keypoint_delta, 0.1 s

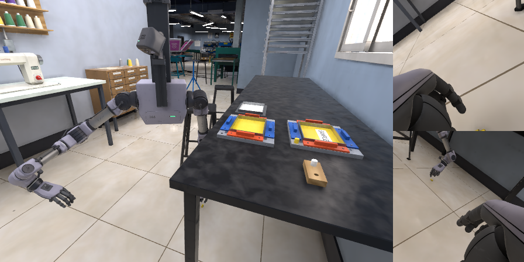R -710 748 764, 6 99 15, 100 -5 -1, 96, tips 15 -12 123, 26 105 124, 5 106 125, -16 106 122, -40 102 103. L 59 1072 1100, -1 100 4, 98 2 -22, 17, tips 15 -24 124, 22 -68 126, 5 -44 74, -11 -40 66, -27 -37 59. Base. Camera 1132, 1 40 92, 100 -2 0

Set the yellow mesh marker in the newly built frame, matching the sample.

R500500500t500500500i500500500r500500500 L501507499495501500503501495t500499500i500500500m500500500r500500500l500500500 B500500500
